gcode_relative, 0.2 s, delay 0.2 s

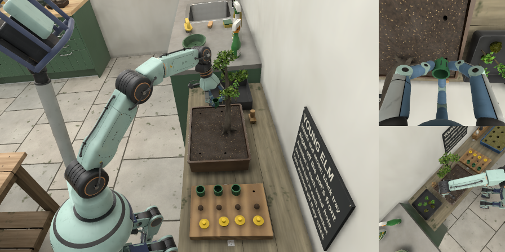R 613 142 165, 16 -15 -98, 87 48 7, 31, tips 0 -24 146, 19 11 146, -20 12 146. Base. Camera 118 -694 911, 28 68 -68, 87 -47 -12

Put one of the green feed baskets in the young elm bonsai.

G91 G1 X2.7 Y-0.1 Z0.0 A0.0 B0.0 C0.0 S15.8
